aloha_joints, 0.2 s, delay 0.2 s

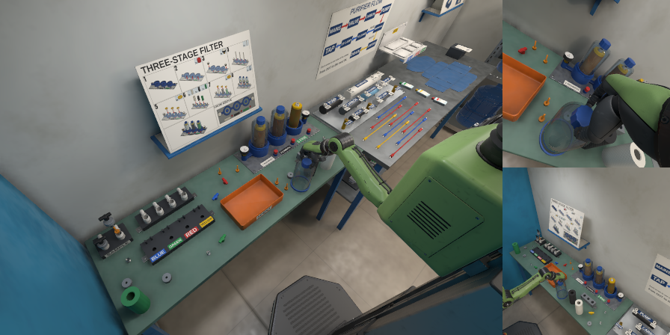R joints 5 -2 102 -70 -4, 512 -135 179, 0 0 -100, 100 6 0, 22, tips 17 22 124, 15 73 125, 6 45 63, -10 43 56. Torso joints 936. Base. Camera 28 478 1010, 53 -36 -77, -52 -85 3
[0.085, -0.044, 1.787, -1.227, -0.070, 0.23, 0.017, 0.022, 0.124, 0.015, 0.073, 0.125, 0.006, 0.045, 0.063, -0.010, 0.043, 0.056, 0.936, 0.000, 0.000, 0.000]

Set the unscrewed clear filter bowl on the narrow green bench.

[0.084, -0.041, 1.781, -1.220, -0.069, 0.17, 0.017, 0.023, 0.124, 0.015, 0.071, 0.125, 0.006, 0.045, 0.063, -0.010, 0.043, 0.056, 0.936, 0.000, 0.000, 0.000]
